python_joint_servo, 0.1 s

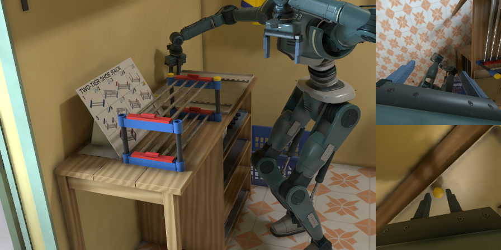R joints 71 72 -90 70 81 -67 -111, 454 -583 46, 7 -16 -98, -93 -38 0, 37. L joints 145 70 -113 126 -57 103 -95, 300 279 352, -1 0 -100, 48 -88 0, 110. Torso joints 380. Base. Camera 1023 1575 784, -25 -87 -42, -95 30 -5
right.servo_j([1.246, 1.262, -1.578, 1.223, 1.415, -1.169, -1.937])
right.gripper.move(0.037)
left.servo_j([2.538, 1.215, -1.974, 2.208, -1.001, 1.796, -1.652])
left.gripper.move(0.110)
torso.move(0.380)
base.move(0.000, 0.000, 0.000)

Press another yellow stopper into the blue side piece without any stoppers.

right.servo_j([1.216, 1.244, -1.582, 1.198, 1.418, -1.136, -1.931])
